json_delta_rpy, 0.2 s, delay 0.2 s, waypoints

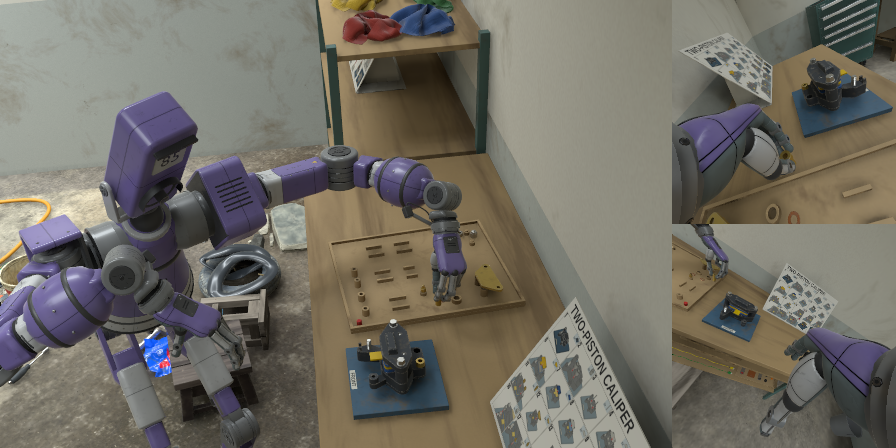R 482 -54 1089, 0 1 -100, 67 74 0, 96, tips 15 -12 123, 21 106 124, 4 106 125, -13 107 122. L 441 519 905, -4 -18 -98, -94 33 -2, 11, tips 15 -32 125, 24 -57 125, 6 -59 126, -10 -43 56. Base. Camera 1479 -371 2014, -71 43 -55, 56 83 -7

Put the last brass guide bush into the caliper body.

{"right": {"position": {"x": 0.2, "y": -0.8, "z": 0.2}}, "left": {"position": {"x": 54.6, "y": -82.4, "z": 17.2}, "rotation": {"roll": 0.0, "pitch": -0.1, "yaw": -0.3}, "grip": 0.00, "thumb": {"thumb_x": 1.0, "thumb_y": -16.5, "thumb_z": -5.0}, "index": {"index_x": -1.0, "index_y": 6.5, "index_z": -2.0}, "middle": {"middle_x": -0.9, "middle_y": 9.5, "middle_z": -4.0}, "ring": {"ring_x": 0.0, "ring_y": 0.7, "ring_z": 0.6}}, "base": {"forward": -0.1, "left": 0.1, "turn_left": 0.0}}
